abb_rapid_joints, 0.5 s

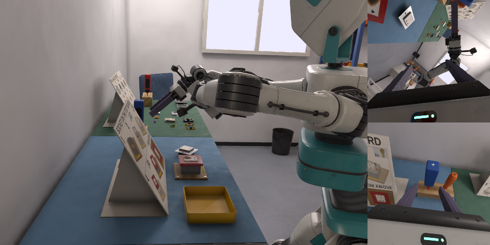R joints 76 31 -63 71 -118 57 12, 747 -161 178, 68 30 -67, 40 -92 0, 69. L joints 105 41 -109 109 -13 15 63, 479 -67 260, 18 -94 -29, 74 -7 67, 112. Torso joints 297. Base. Camera 190 1054 507, 31 -91 -27, -94 -33 4
T_ROB_R: MoveAbsJ [76.3,31.3,-63.2,70.6,-117.7,56.9,12.4], vmax, fine, tool0;
T_ROB_R: g_MoveTo 69.3;
T_ROB_L: MoveAbsJ [104.8,41.5,-109.2,108.9,-13.3,14.7,62.7], vmax, fine, tool0;
T_ROB_L: g_MoveTo 112.0;
Set_torso [296.7];
Set_base [0.0,0.0,0.0];

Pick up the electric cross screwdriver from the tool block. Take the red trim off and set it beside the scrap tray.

T_ROB_R: MoveAbsJ [76.2,31.3,-63.2,70.6,-117.7,56.8,12.4], vmax, fine, tool0;
T_ROB_L: MoveAbsJ [100.7,41.3,-105.7,107.8,-45.3,26.6,34.0], vmax, fine, tool0;
